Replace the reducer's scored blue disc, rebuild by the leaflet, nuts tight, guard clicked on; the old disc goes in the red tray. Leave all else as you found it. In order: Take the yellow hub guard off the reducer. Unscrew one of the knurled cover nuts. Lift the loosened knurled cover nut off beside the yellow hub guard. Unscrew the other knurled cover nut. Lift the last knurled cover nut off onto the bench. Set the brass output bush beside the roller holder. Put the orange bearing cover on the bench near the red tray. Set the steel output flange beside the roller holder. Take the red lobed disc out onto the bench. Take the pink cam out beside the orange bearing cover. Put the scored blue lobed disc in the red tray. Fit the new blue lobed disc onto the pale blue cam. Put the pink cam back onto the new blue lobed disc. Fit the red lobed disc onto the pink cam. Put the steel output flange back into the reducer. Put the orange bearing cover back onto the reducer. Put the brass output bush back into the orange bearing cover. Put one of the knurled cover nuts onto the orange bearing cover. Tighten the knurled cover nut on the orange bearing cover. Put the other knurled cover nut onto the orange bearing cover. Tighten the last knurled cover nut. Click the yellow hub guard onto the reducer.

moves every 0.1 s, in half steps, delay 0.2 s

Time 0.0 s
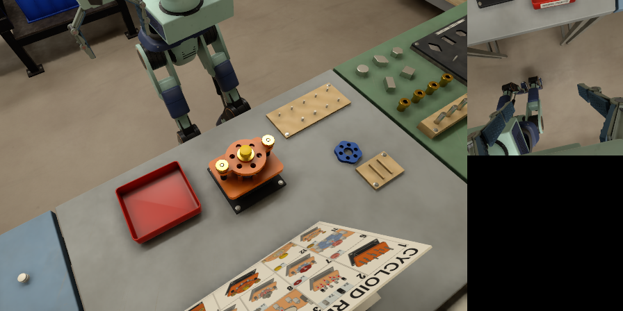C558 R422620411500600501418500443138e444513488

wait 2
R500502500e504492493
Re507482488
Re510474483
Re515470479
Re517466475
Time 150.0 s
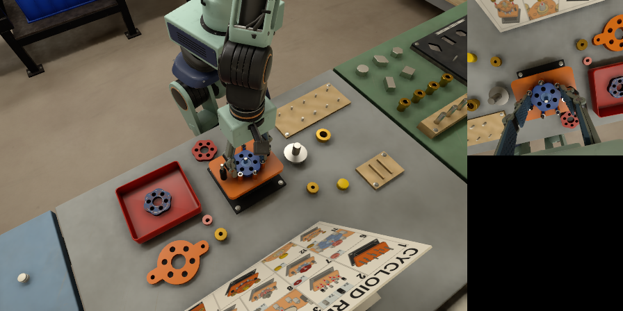C558 R502648339500600500415500448069e516509392

hold
hold
R500506500500502500510
R500506500500502500505
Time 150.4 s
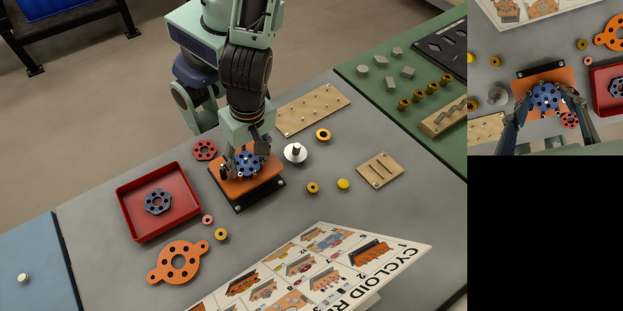C558 R502649339500600500415500448069e516510392

hold
R500500500
R500492500
R500482500
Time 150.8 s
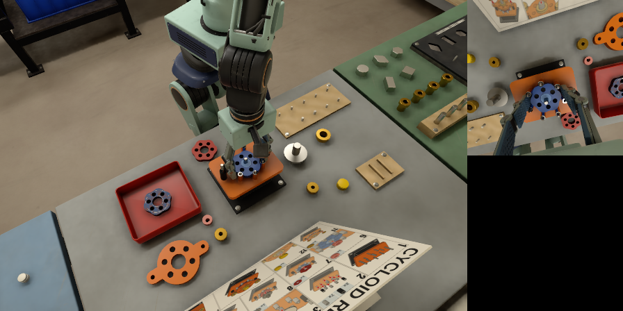C558 R502650339500600500414500449074e516510392

R499464502
R500440500
R500430500
R498432499
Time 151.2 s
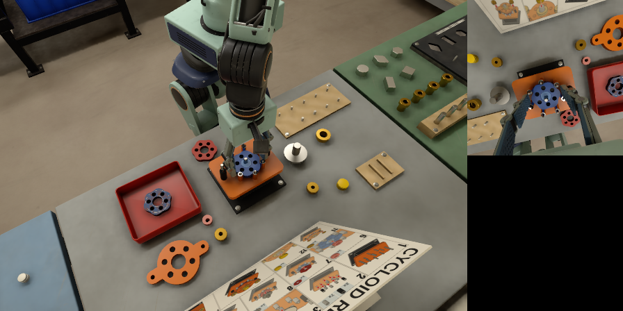C558 R502645339500600500414500449074e515508395

R488450489
R474478473
R459500455502500501461e507518460
R446512441e506530441
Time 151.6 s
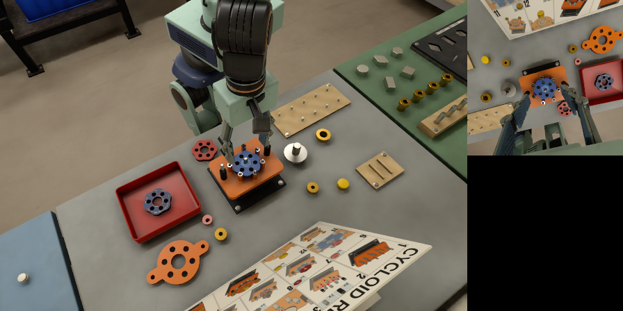C558 R501631338500600499414500449074e512503404

R439522434e498536432
R437530433e489540427
R442542436e487544427
R450558446497498501500
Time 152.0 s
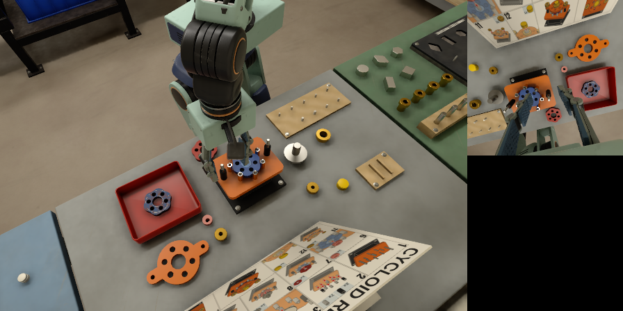C558 R490633326500600501414501449056e512509392

R461570459
R477578473497500501500
R487570486
R494552494
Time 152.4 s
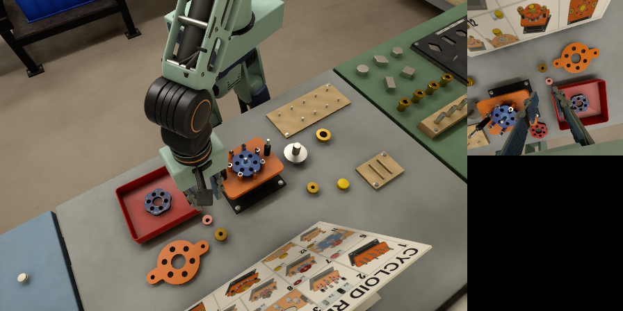C558 R478645314500600501414501448035e508520375

R499532497
R502520501
R500512500
R500506500
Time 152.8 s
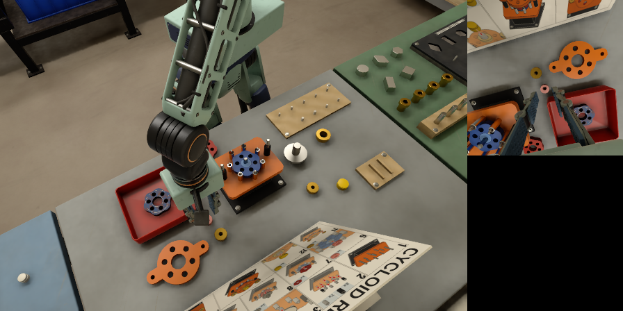C558 R477658312500600500414501448035e507526368

hold
hold
hold
hold
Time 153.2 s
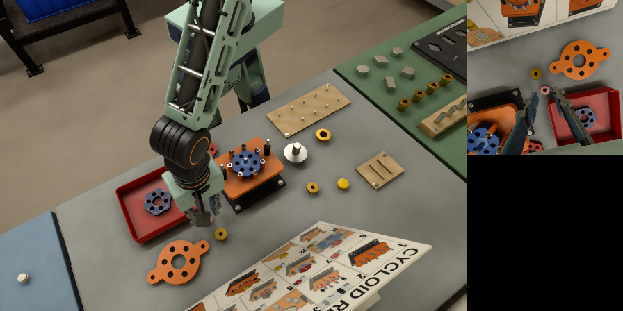C558 R477659312500600500414500448035e507527368

R500508500
R500516500
R500524500
R500526500
R500520500
R500512500500500500465
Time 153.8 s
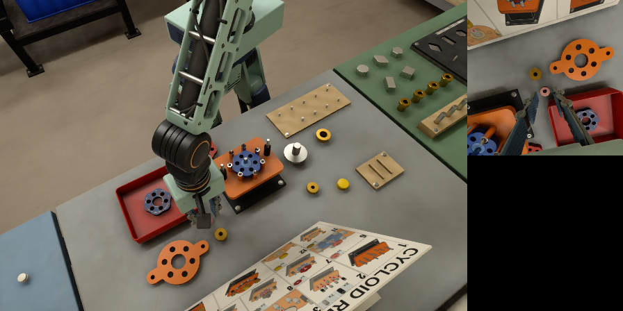C558 R477662312500600500414500449035e506529366

R500506500
R500504500
hold
hold
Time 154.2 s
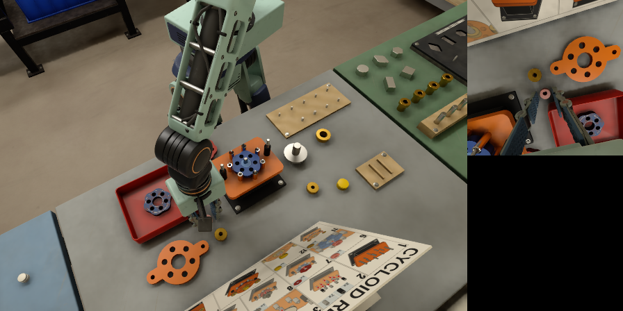C558 R477666313500600500414500448030e506531365

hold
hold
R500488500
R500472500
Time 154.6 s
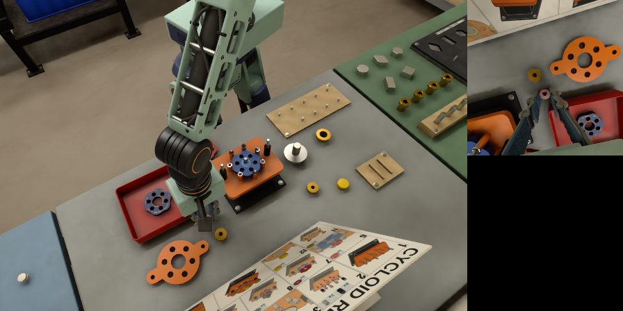C558 R477666312500600500414500448023e506531365

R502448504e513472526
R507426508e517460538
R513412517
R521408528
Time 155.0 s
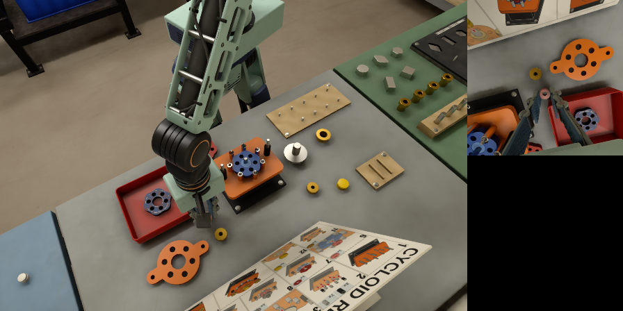C558 R477660313500600500414500449024e507527368

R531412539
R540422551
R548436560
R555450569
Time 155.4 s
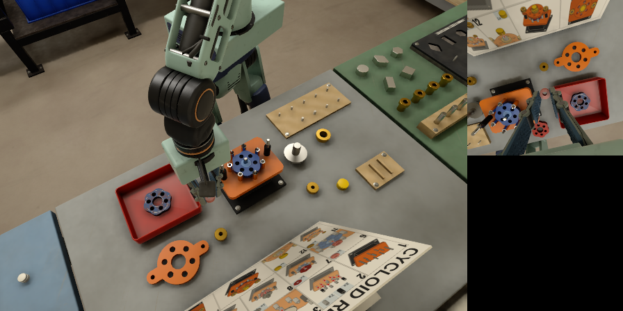C558 R481640318500600499414500448023e509514382

R559468574
R557488570
R544518556
R530542536
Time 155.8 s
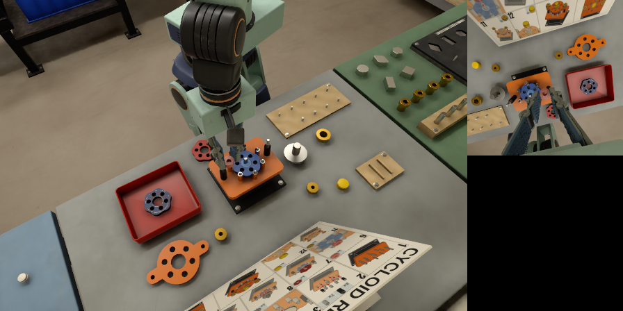C558 R494628335500600499414499448023e510502404

R516548516e520512482
R506540506e517514478
R501530503e509512480
R500520500e505508487
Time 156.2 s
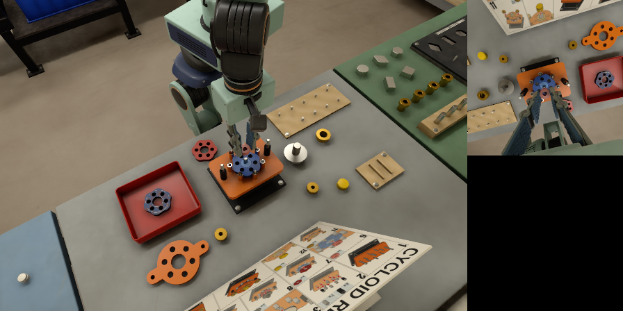C558 R500635342499600500414500448023e512503403

hold
R500502500
hold
hold
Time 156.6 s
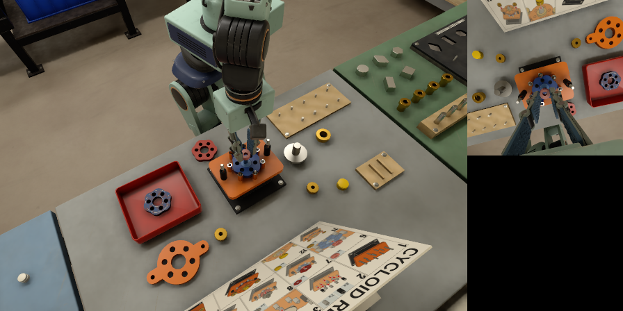C558 R500640342500600500414500448023e514505400

hold
R500506500
R500512500
R500514500
R500512500
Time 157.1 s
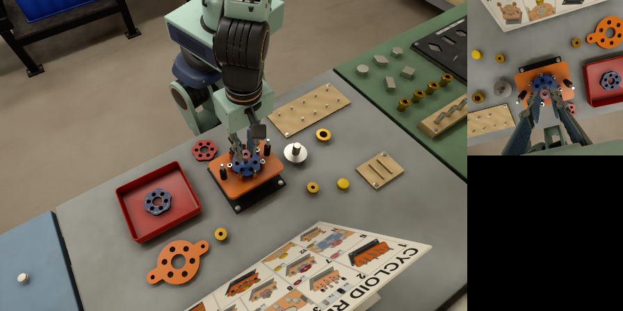C558 R500641342500600500414500448023e514505400

hold
R500502500
hold
hold
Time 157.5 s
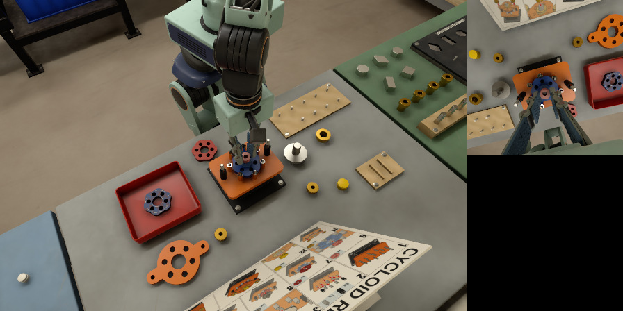C558 R500643342500600500414500448023e515506398

R500508500
R500516500
R500518500
R500514500
hold
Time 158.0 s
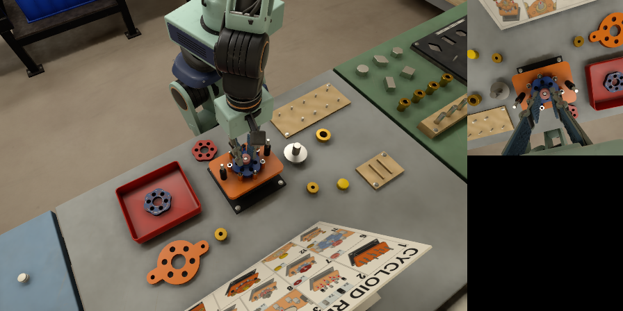C558 R500645342500600500414500448023e515507397

hold
hold
R500502500500500500512
hold
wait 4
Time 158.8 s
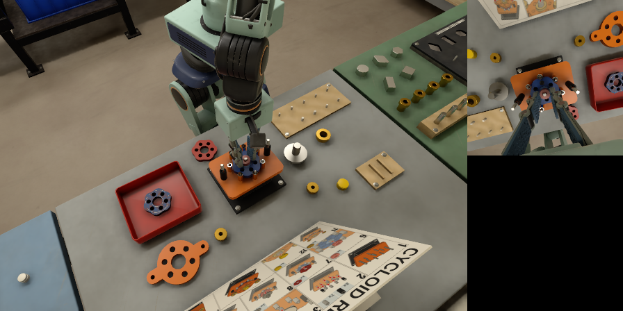C558 R500646342500600500414500448023e515508395

hold
hold
R500492500
R500480500
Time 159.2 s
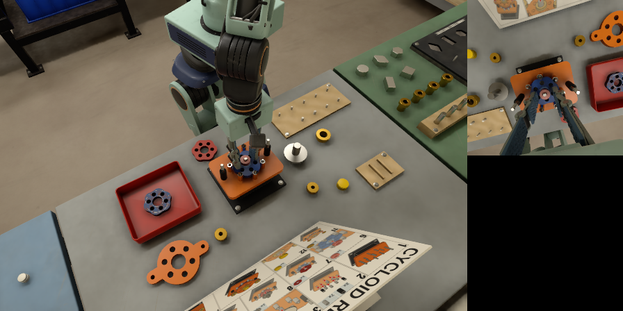C558 R500647342500600500414500448035e515508395

R500468500500502500500
R499460502500504500500
R490452510500510500500
R474446522500516500500
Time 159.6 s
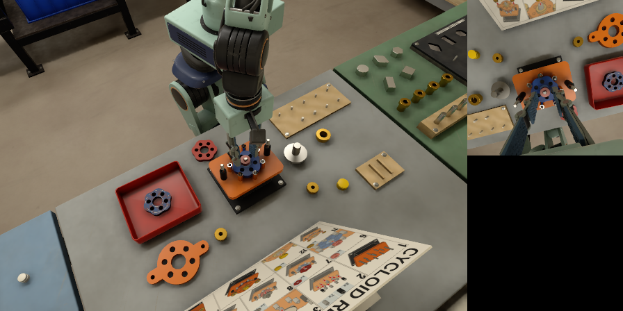C558 R500642342500600500414500449035e514506398

R453458537501520498540
R434484554501522498540
R423512562502522501540
R423532562502522501539
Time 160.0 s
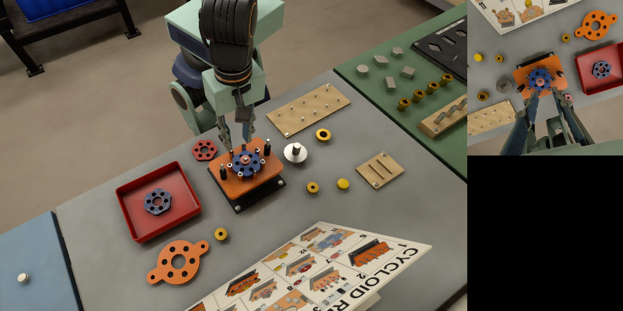C558 R494632347500600499409500459035e508500409

R432552553502524501500
R445572542502524501500
R465580528501522503500
R479576516501518503500
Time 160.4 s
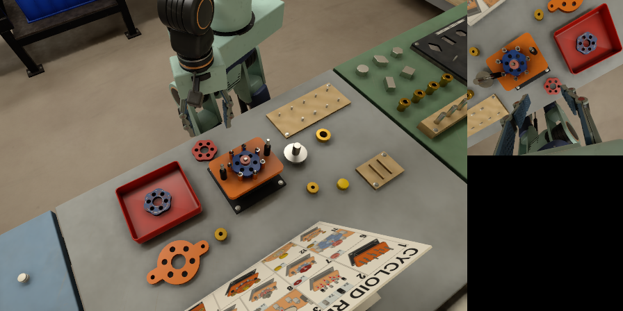C558 R478638360501600500403501475081e502499409

R492558507499510502500
R496542502500504500500e491522456
R500530500500502500500e493518468
R501522498e491512479
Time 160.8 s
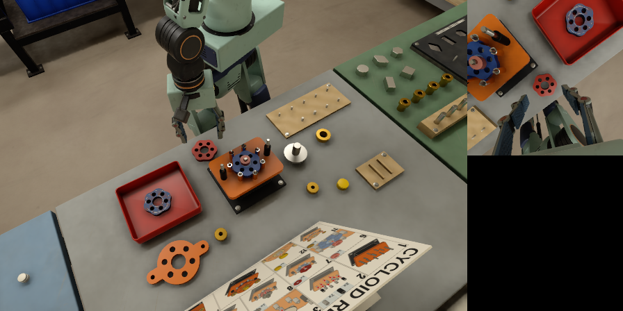C558 R473654364500600500401500488081e500506393

R500514500e491506488
Re496502495
hold
hold
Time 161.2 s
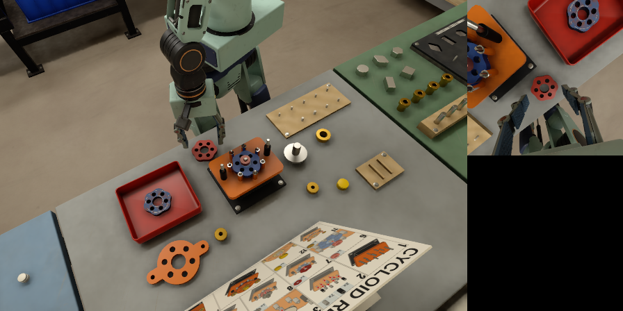C558 R473660364500600500401500489081e499509387

hold
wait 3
R500508500
R500516500
R499522497
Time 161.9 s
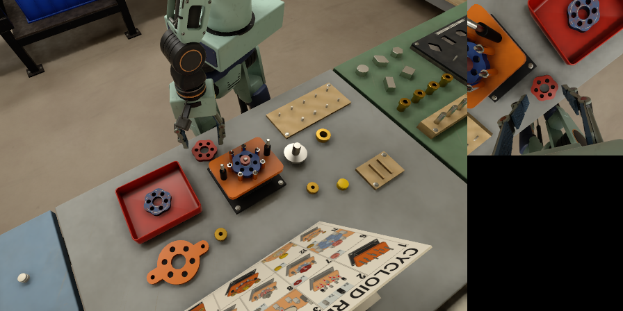C558 R473660364500600500401500489081e499509387

R499522497
R500518500
R499512502500500500460
R499506502500500500460
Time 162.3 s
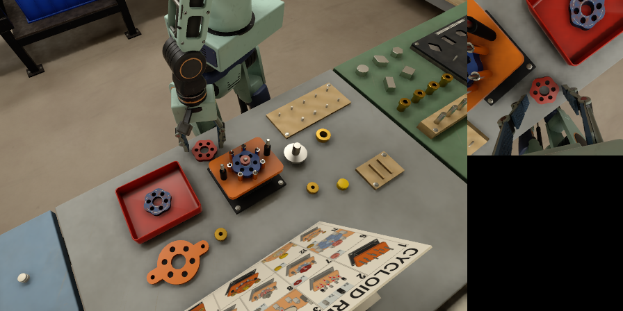C558 R473664364500600500401500489081e496511383

R500502500500500500460
R500502500500500500460
R500502500500500500490
R500502500500500500490
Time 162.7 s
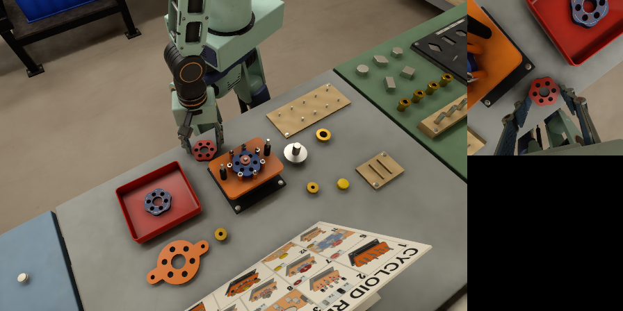C558 R473666364500600500401500489070e495512382

R500502500500500500490
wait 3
R500490500
R503474499
R507446495
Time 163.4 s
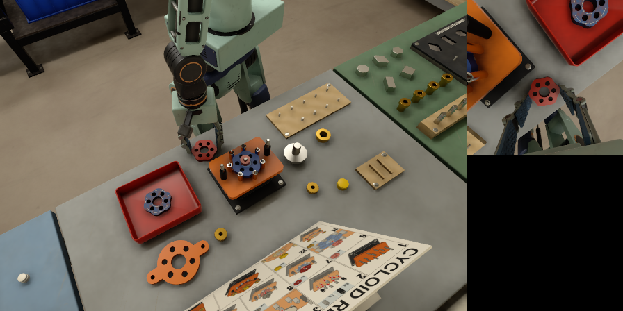C558 R473666364500600500401500489069e495512382

R512426491
R526418483500500500500
R539416472
R554424459
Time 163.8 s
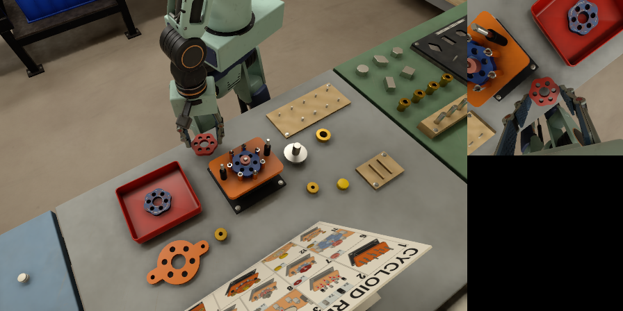C558 R474655363500600500401500489069e502506392

R563436451
R571448446501502498500e532498525
R573454445
R562468453
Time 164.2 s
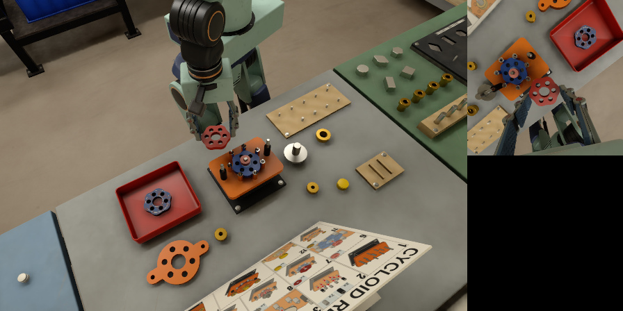C558 R485638355499600500401499489069e508501407

R549480464
R529510478
R514536487
R505544496
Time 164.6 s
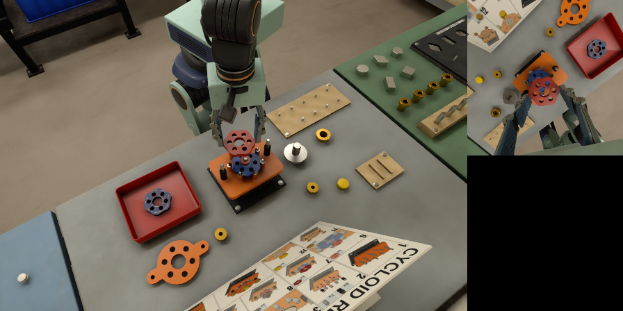C558 R498631345500600500400500490069e514502408

R501538498
R500528500
R500520500
hold
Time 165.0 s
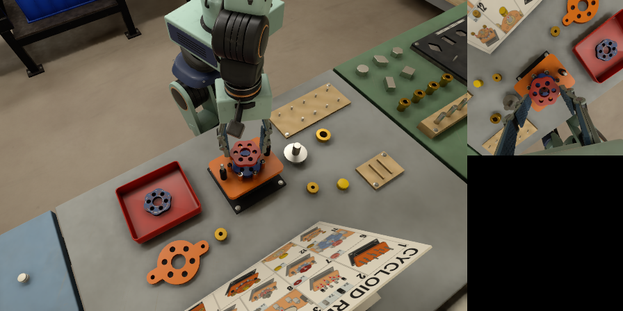C558 R500639343500600500400500490069e518506401

hold
hold
hold
hold
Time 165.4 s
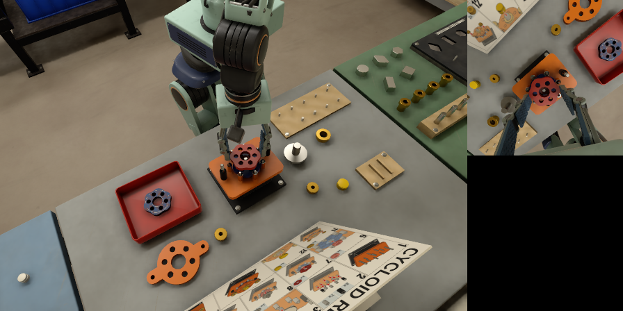C558 R500642343500600500400500490069e518507399

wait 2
R499504502
R501508503
R501510503
R500506500
R501504498506500501500
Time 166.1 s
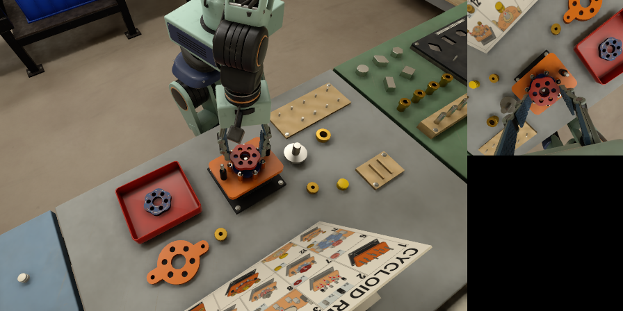C558 R500643343500600500400500490069e518507399

R501504498512500503500
R501504498504500509500
R499502502491500511500
R500502504484500504500
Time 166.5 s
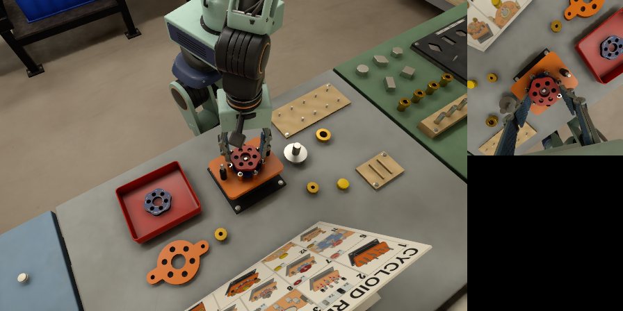C558 R500644343499600505400500490069e521509396

R499502502482500494500
R497502501492500486500
R498502499503500483500
R499500497512500486500
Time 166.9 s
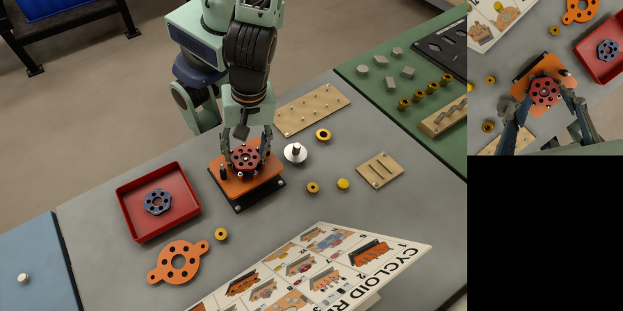C558 R500644344497600495401496490069e520507401

R501498498518500497500
R501500498514500508500
R503500499506500517500
R502500501494500518500
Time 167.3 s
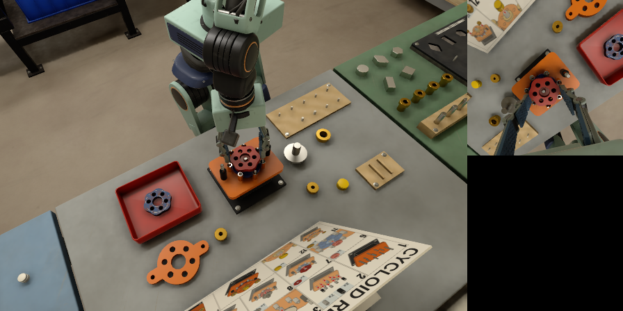C558 R500645343505600503401505491069e516508396

R501502503487498511500
R499502502491500499500
R497502501499500490500
R497502501503500490500
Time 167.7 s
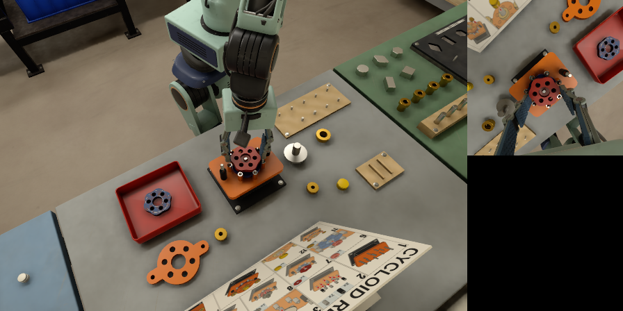C558 R500645343495600500401495491069e522508398

hold
hold
R500500500
hold
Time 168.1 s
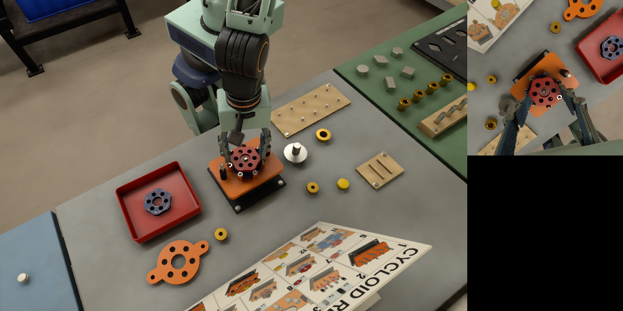C558 R500645343500600500400500491069e518508397

R500500500496498500500
R500502500491498499500
R500504500495500497500
R498504499504500493500
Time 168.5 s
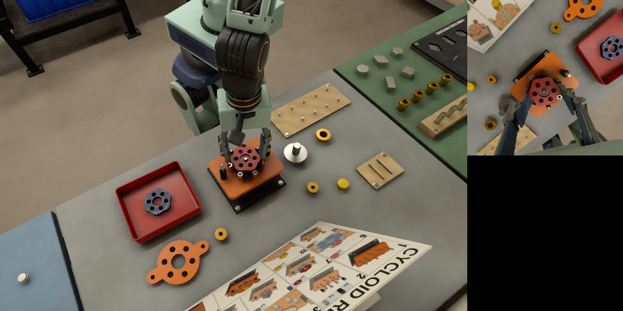C558 R500645343500600499400500491069e518507398

R498502499510500494500
R500502500511500502500
R500502500507500508500
R500504500502500513500
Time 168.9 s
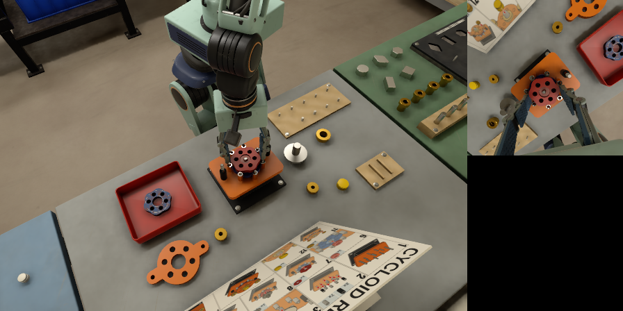C558 R500646343504600500401504491069e516507396

R499506502498500508500
R499508502493500500500
R499508502495500497500
R499508502
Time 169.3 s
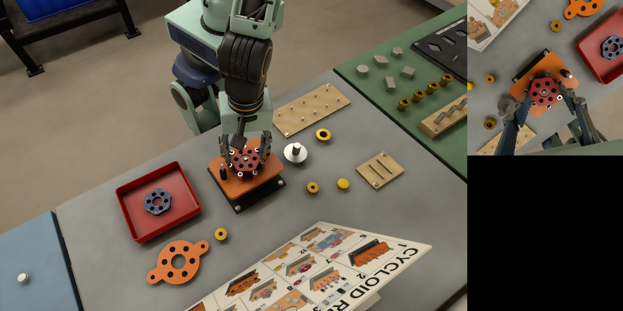C558 R500646343498600502400499491069e520509396

hold
hold
hold
hold
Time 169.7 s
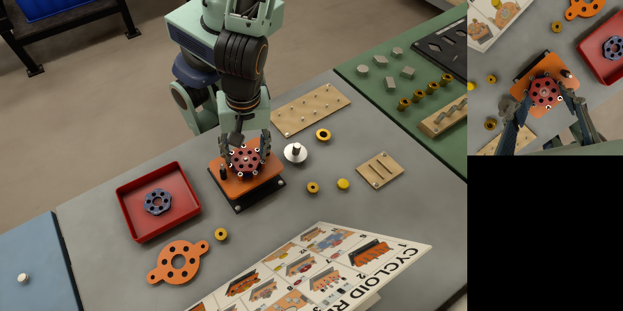C558 R500646343501600500400501490069e518508396

R498504499499500502510
R498504499499500502505
R500504500
hold
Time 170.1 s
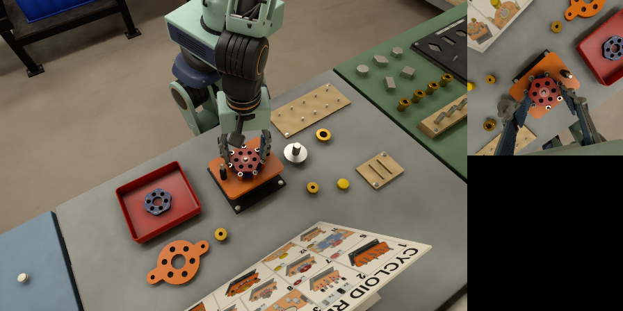C558 R500647343500600500400500490075e518508396

R500498500
R500488500
R500474500
R500456500
